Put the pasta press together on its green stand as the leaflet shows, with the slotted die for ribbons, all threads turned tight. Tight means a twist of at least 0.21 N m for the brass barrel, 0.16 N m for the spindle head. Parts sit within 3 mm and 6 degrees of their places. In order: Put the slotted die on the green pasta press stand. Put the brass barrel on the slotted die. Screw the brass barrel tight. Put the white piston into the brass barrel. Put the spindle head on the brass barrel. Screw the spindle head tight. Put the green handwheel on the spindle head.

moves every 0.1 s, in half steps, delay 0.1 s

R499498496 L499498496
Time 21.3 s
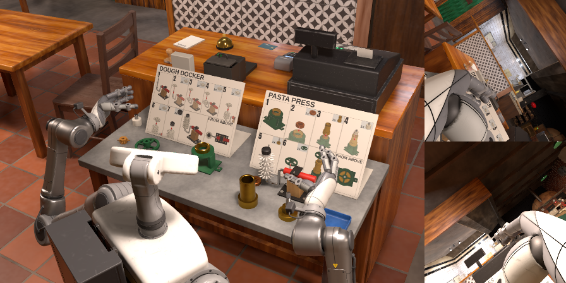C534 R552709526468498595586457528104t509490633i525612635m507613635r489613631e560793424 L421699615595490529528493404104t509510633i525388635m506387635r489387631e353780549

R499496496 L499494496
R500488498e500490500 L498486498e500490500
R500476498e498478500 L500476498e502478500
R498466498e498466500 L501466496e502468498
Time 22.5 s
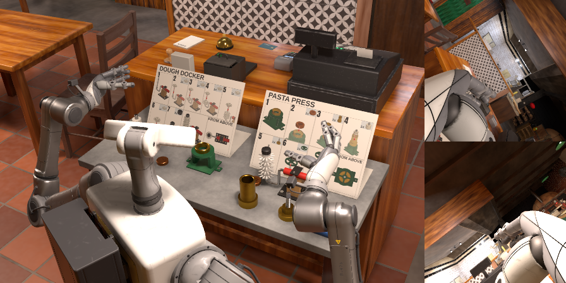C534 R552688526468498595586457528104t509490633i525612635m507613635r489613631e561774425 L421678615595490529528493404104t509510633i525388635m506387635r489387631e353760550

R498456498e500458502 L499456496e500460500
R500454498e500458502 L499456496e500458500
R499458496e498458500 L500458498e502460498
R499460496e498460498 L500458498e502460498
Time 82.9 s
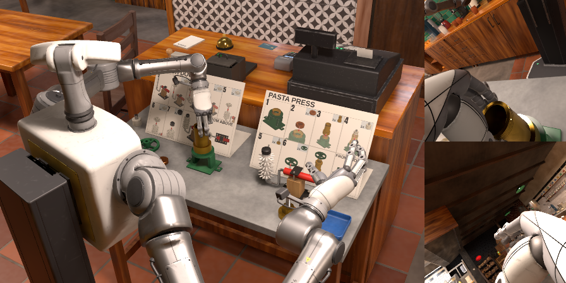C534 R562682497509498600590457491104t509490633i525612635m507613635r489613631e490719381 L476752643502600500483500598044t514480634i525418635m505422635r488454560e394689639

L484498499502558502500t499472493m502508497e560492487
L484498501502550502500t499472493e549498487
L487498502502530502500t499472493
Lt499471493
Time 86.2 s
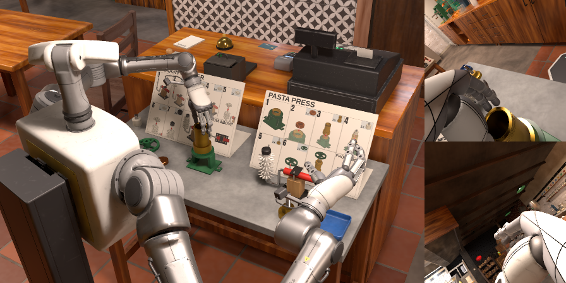C534 R561681497509498600590457491104t509490633i525612635m507613635r489613631e490718380 L474746643500600501450499587066t512490634i526408636m507408636r490457571e382684641

L454444538523482488500i499500500m500501500
L434454556523476488500t500493500i500503500m500503500r500500499
L423464570519474487500t500499500i500501500m500501500r499500500
L420476574515474487500t501497500i500504500m500504500e407468486
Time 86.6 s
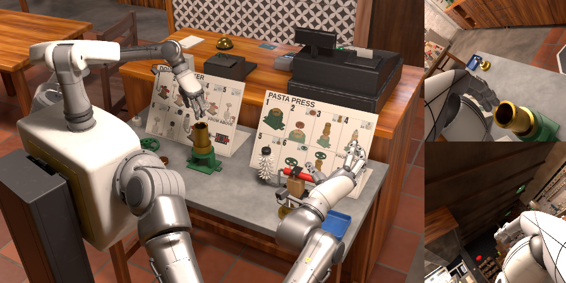C534 R562682497509498600590457491104t509490633i525612635m507613635r489613631e490718380 L466733651506598517439490579063t512489634i525409636m507409636r490457571e367676642

L422488576511474488500t501496500i500505500m500505500
L422494576509474487500t501496500m500505500
L419498578504474489500t501496500i500505500m500505500r501500500
L419502578502474490500t501496500i500505500m500505500
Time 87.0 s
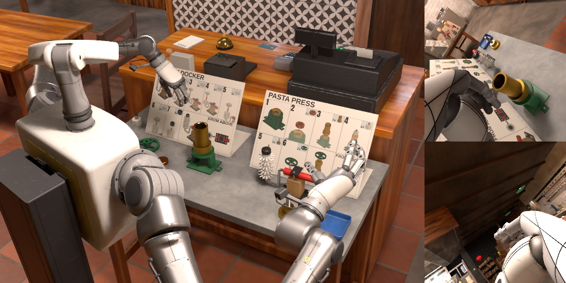C534 R562682497509498600590457491104t509490633i525612635m507613635r489613631e490718381 L450730668510596527424490564053t513484634i526414636m507414636r489457571e348670638

L421508578502474492500i500505500m500506500
L422514576500472492500t501496500i500505500m500506500e466492487
L424520577498472491500t501496500i500505500e474492489
L424522577497472493500e481504492
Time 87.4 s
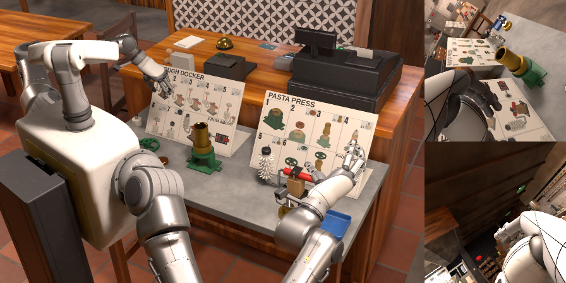C534 R562681497509498600590457491104t509490633i525612635m507613635r489613631e490718381 L433732685511595529412496548043t514480634i525420636m507421636r490457571e338669634

L424528575497472495500t501496500e485516493
L427532573497472495500t500494499i500504499m500504499r500500499e492520498
L427542571498472498500t500501500i500501500m500501500r499500500e498520502
L430548568500472498500t499500500e502526500
